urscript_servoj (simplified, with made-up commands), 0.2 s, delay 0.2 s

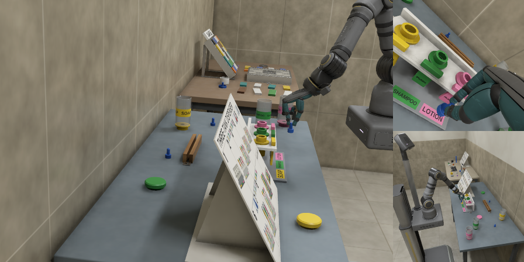R joints -13 18 27 124 -72 38 111, 428 188 137, 0 0 -100, 96 -27 0, 1, tips 13 27 105, 14 44 106, 5 37 57. Torso joints 579. Base. Camera 683 1686 539, 3 -96 -29, -100 -5 6
servoj([-0.2202, 0.3171, 0.4665, 2.1582, -1.2624, 0.6680, 1.9388])
rq_move(251)
set_thumb([0.013, 0.027, 0.105])
set_index([0.014, 0.044, 0.106])
set_middle([0.005, 0.037, 0.057])
set_torso([0.579])
set_base([0.000, 0.000, 0.0000])

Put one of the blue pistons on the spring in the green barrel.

servoj([-0.2253, 0.5314, 0.4752, 1.7095, -1.1021, 0.8089, 1.6086])
rq_move(255)
set_thumb([0.014, 0.034, 0.103])
set_index([0.014, 0.042, 0.104])
set_middle([0.005, 0.036, 0.057])
